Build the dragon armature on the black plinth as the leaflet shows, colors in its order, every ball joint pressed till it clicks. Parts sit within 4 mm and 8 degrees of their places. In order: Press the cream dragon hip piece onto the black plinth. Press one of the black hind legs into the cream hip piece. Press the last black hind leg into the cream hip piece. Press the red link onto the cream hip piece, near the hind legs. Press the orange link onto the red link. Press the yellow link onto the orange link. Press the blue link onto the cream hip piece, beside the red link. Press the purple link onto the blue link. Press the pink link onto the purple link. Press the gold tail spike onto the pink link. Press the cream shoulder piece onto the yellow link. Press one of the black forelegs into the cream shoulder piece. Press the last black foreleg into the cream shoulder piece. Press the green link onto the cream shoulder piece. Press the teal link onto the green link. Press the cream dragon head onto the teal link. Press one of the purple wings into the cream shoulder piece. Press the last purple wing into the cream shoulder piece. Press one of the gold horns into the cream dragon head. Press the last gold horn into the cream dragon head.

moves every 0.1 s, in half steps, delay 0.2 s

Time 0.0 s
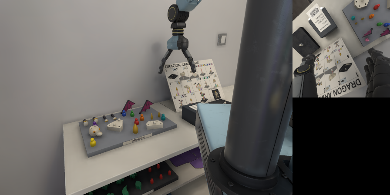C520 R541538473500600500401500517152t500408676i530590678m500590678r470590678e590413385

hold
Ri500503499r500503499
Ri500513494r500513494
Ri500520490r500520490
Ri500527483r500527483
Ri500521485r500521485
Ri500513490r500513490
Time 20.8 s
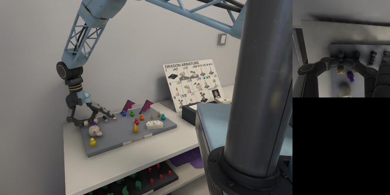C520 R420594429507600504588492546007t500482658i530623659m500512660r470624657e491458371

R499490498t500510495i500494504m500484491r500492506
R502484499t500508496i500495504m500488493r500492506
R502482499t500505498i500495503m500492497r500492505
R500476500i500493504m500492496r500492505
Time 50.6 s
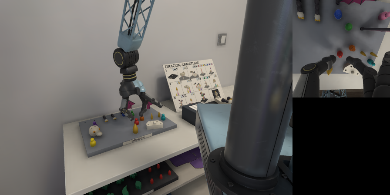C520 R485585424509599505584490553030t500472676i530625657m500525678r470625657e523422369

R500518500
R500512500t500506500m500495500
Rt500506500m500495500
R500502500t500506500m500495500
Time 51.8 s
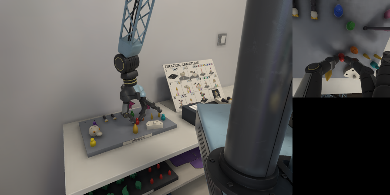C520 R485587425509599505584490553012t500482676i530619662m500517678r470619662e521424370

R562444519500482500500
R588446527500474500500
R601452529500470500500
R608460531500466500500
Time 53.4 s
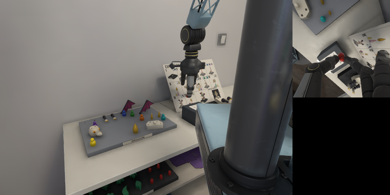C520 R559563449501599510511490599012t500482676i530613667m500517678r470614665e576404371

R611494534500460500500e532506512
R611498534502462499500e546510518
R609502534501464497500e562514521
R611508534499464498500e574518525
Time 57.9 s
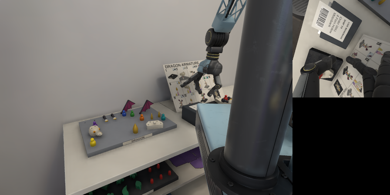C520 R572567456490599507417488554029t500473676i530623659m500525678r470624657e595409379

R383498475500452500500i500503497
R387500473500452500500
R390502475498452501500
R386502476498452501500
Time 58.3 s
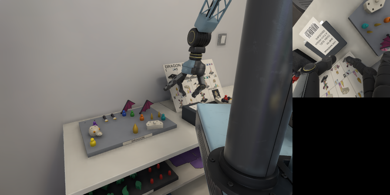C520 R549567450489599504404489524029t500473676i530622659m500525678r470624657e589410381

R386506476500452500500e458514519
R387508473500454500500e454516520
R386512476500456500500
R388514477500456500500
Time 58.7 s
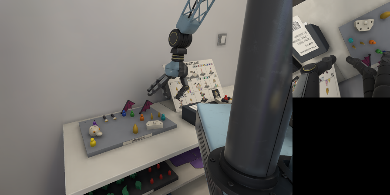C520 R526568445489599499401489491029t500473676i530622659m500525678r470624657e580413384

R388520475498458501500
R390524475500462500500
R401534477501466502500
R414540479501470502500
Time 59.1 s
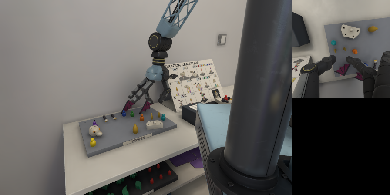C520 R504572439491599496408490463029t500473676i530622659m500525678r470624657e570418390

R445542487501480502500
R470536493500488500500
R490522497
hold
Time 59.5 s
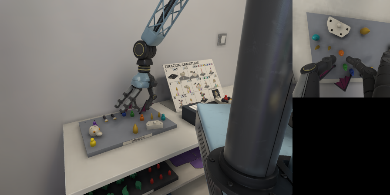C520 R491580436492599494415490449029t500473676i530622659m500525678r470624657e562425396

hold
hold
hold
R498512501
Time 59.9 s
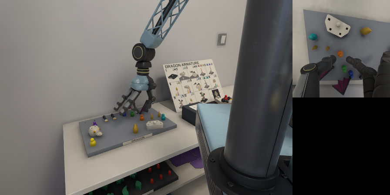C520 R491581436491599494415490448029t500473676i530622659m500525678r470624657e561426396

R497524499
R497532499
R499528498t500501500i500502498m500499500
R500522500t500504500m500496500
R500518500
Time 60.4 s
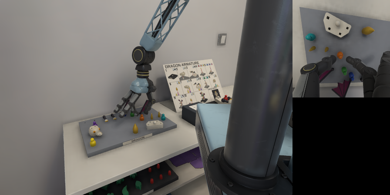C520 R490585436491599494415490448029t500473676i530622659m500525678r470624657e559429399

R500512500t500504500i500503497m500496500
R500506500t500504500m500495500
Rt500504500
Rt500504500m500495500
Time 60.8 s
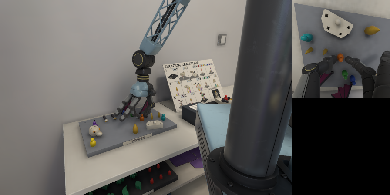C520 R490589436491599494415490448021t500477676i530621660m500521678r470624657e558431400

Rt500499500m500499500
Rt500504498i500503498m500493497r500498502
R502496499i500501499r500494505
R502490499t500505499i500499501m500493498r500493506
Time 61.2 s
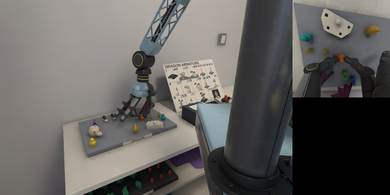C520 R490589436491599494415490448016t500478676i530621660m500518678r470624657e558431400

R504478501i500496503r500493505
R510466503r500495504
R532454508i500497502r500496503
R560446513t500505499i500496503
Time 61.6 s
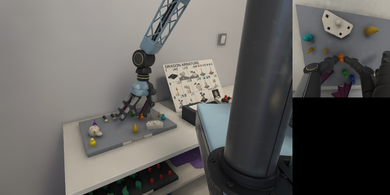C520 R491586436491599495415490448013t500480676i530619662m500516678r470616664e560428398

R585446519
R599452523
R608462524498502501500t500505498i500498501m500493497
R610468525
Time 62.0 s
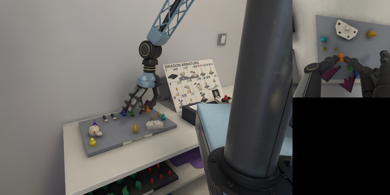C520 R504576439491599495415490448013t500480676i530615665m500516678r470614665e573421394

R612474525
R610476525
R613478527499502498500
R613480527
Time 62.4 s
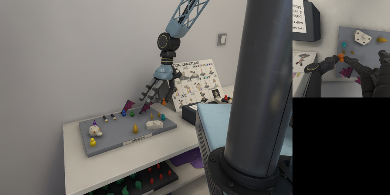C520 R525569445490599495415489449013t500480676i530613666m500516678r470614665e588417389

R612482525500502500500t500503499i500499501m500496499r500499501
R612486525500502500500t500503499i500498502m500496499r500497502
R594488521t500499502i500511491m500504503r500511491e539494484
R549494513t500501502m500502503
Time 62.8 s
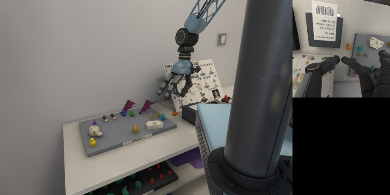C520 R548565450490599495414489450001t500485674i530613666m500509675r470614666e601415385

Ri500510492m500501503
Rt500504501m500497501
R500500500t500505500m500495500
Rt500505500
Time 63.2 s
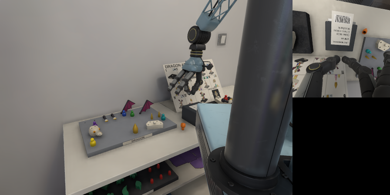C520 R557564453490599495414489450002t500486676i530624657m500511678r470624657e603414385

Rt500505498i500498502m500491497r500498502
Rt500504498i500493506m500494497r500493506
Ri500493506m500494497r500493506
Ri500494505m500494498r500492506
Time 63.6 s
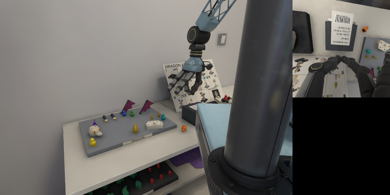C520 R557564453491599495414489450000t500489676i530624658m500508679r470624658e603414385

R500494500500504500500t500503499m500495498r500495504
R499478498498518501500t500495499i500501499m500503499r500501500
R499462496496534499500t500485500i500505495m500515500r500507495
R497456492493552498500t500481500i500507494m500521500r500509493
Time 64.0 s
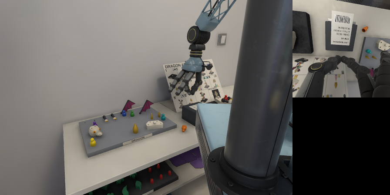C520 R557564453491599495413489452000t500489676i530617663m500508678r470615665e603413383

R494462489491564499500t500484500i500506495
R493468486491568499500t500491500m500509500
R493472481491570499500
R490478478492570501500
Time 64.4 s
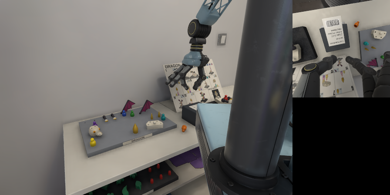C520 R556556451489599494401488488033t500471676i530624657m500527678r470624658e598408377

R489484474491570503500
R491490474491570503500
R490494472491570505500
R488500472493568504500
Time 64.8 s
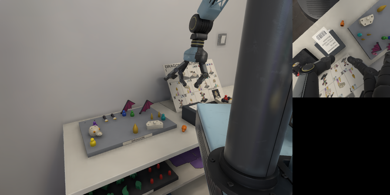C520 R554552447485599494408489537037t500469676i530625657m500529678r470625657e594404371

R490504472494568506500
R491506474494570508500
R490506472494570508500
R490508472496570508500
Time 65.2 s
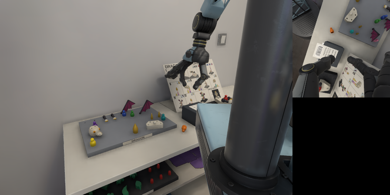C520 R552552441480598497437489577037t500469676i530625657m500529678r470625657e591401365

R489510474496568508500
R491512474499570509500
R490512476499570511500
R491512474501570510500
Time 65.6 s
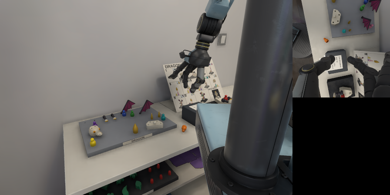C520 R550554436475597506481489598037t500469676i530625657m500529678r470625657e588398360

R489512474501568508500
R489514474503568508500
R490514476504568507500
R490516476506566506500
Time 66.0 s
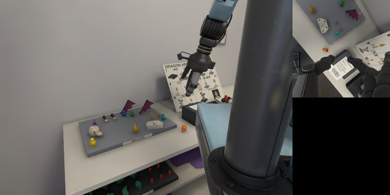C520 R548556431475595519531489595037t500469676i530625657m500529678r470625657e585396354

R488514479506562506500
R489512481504552505500
R493510486503542503500
R494508487505536502500
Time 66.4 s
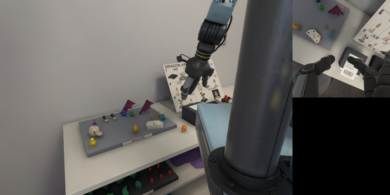C520 R546559427482593532570489571037t500469676i530625657m500529678r470625657e578394351

R494508487505534502500
R493510486505538502500e458502493
R491512486504542501500e457504498
R490514484504546501500e460506501
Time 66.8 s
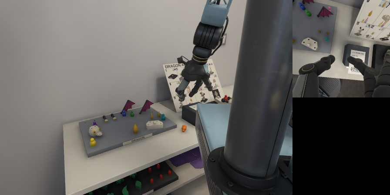C520 R545561424489592538586490550037t500469676i530625657m500529678r470625657e571394349

R491518480507556502500e456510507
R487522475509564501500e447514512
R483524476508568499500
R483526476508570499500
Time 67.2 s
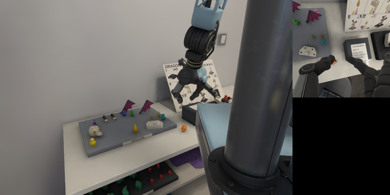C520 R544564421502590544598490516037t500469676i530625657m500529678r470625657e562396350

R483526476508570499500
R485532475508568497500
R489552481505548496500
R494576487503524497500
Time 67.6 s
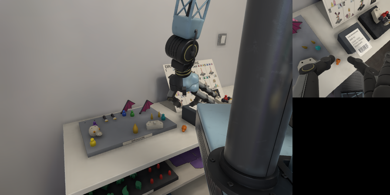C520 R541569416524587543594490468037t500469676i530625657m500529678r470625657e550401355

R498576494
R499556498
R499528498
hold
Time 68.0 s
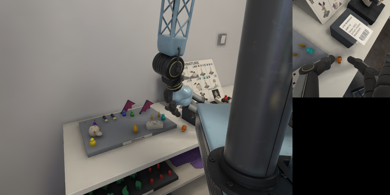C520 R540582413532586540587489452037t500469676i530625657m500529678r470625657e537412365

hold
hold
R500500500
hold
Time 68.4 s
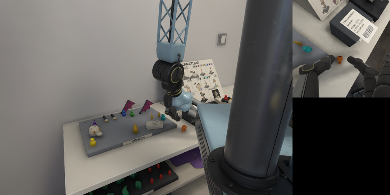C520 R540585413532586540587490452037t500469676i530625657m500529678r470625657e536412366

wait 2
R502514499500504500500
R503530497500508500500
R501540497
R499538498e469530521
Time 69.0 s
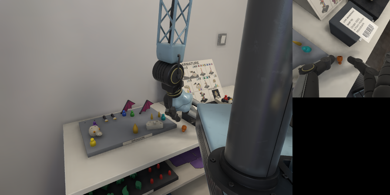C520 R541587413533586539586490450037t500469676i530625657m500529678r470625657e534415368

R502530499e476524517
R502522499e483518512
R502514499e491510510
R500508500
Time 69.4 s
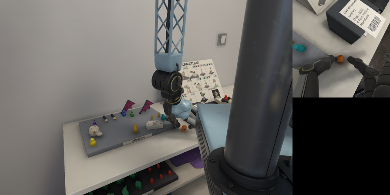C520 R541594413533586539586490450037t500469676i530625657m500529678r470625657e529420372

hold
hold
hold
Rt500500501m500498500
Rt500504501m500495500
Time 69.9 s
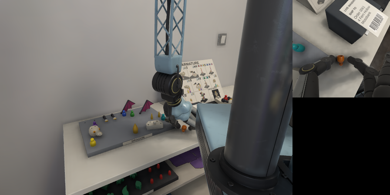C520 R541594413533586539586490449036t500470675i530625657m500529678r470625657e529421373

Rm500495500
Rt500505500m500495500
Rt500506500m500495500
Rt500506500m500495500
Rt500505500m500495500
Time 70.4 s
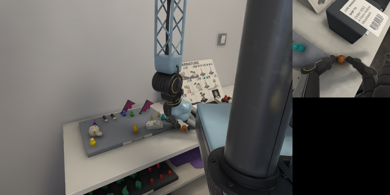C520 R540594413533586539586490450027t500473676i530625657m500523678r470625657e529421373

Rt500505500m500495500
Rt500505500m500499500
Rt500504499i500498501m500494498r500499501
Rt500507497i500494505m500487495r500495504
